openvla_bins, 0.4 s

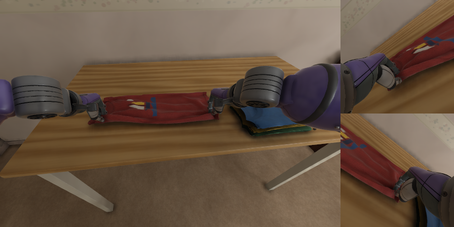R 159 -2 487, -1 66 76, -11 -75 65, 0, tips 15 49 120, 22 57 125, 3 55 124, -13 52 122. L -244 18 467, -1 65 76, 11 75 -65, 0, tips 17 -43 122, 23 -59 126, 5 -58 125, -13 -53 122. Base. Head -6 45. Camera 376, 0 -71 -71

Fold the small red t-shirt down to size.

127 103 121 130 128 128 0 128 128 128 128 127 128 128 128 128 128 128 128 127 106 119 130 128 128 1 128 128 128 128 128 128 128 128 128 128 128 128 128 128 128 128 128
